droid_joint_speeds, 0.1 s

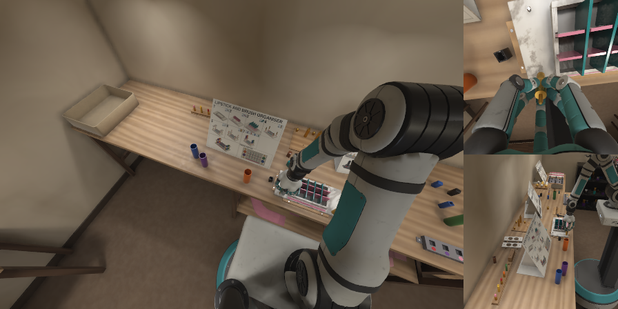R joints -14 27 135 2 17 166, 404 88 878, 0 1 -100, -89 -45 0, 16, tips 0 -16 147, 16 -5 147, 9 13 146, -9 12 148, -15 -5 147. Torso joints 742. Base. Camera 7 214 1676, 52 20 -83, 36 -93 0

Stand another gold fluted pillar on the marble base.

[0.00, 0.00, 0.00, -0.02, 0.02, -1.12, 0.90, 0.000, 0.000, 0.000, 0.000, 0.000, 0.000, 0.000, 0.000, 0.000, 0.000, 0.000, 0.000, 0.000, 0.000, 0.000, 0.000, 0.000, 0.000, 0.00]
